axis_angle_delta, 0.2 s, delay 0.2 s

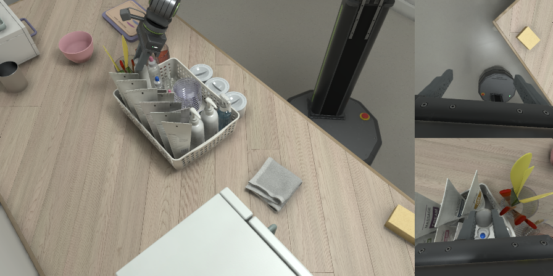R 314 -753 187, 19 -46 -87, -93 -38 0, 27. L 641 233 352, 0 0 -100, 0 -100 0, 110. Camera 1094 -447 953, -56 -8 -82, -9 100 -3

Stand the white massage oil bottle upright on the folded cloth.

right position: -0.2 0.4 9.4; rotation: 1.00 0.09 0.04 0.1; gripper: 2.2
left position: 0.0 0.0 0.0; rotation: -0.73 -0.67 0.12 0.1
